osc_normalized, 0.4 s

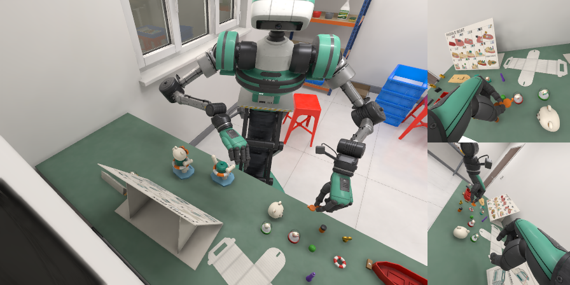R 470 -78 1037, 33 18 -93, 66 66 36, 18, tips 15 24 124, 15 70 125, 6 43 74, -10 40 66, -22 39 59. L 553 201 967, 6 -32 -95, -99 -14 -1, 0, tips 15 -38 124, 16 -55 125, 7 -45 63, -10 -42 56, -22 -42 51. Base. Camera 982 -60 1619, -71 -16 -68, -20 98 -2

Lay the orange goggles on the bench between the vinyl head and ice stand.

[-0.020, -0.001, 0.002, -0.010, 0.000, 0.032, 0.63, 0.000, 0.000, 0.000, 0.000, 0.000, 0.000, 0.000, 0.000, 0.000, 0.000, 0.000, 0.000, 0.000, 0.000, 0.000, -0.315, -0.582, 0.005, -0.005, -0.018, -0.387, 1.00, 0.000, 0.000, 0.000, 0.000, 0.000, 0.000, 0.000, 0.000, 0.000, 0.000, 0.000, 0.000, 0.000, 0.000, 0.000, 0.000, 0.000, 0.000]
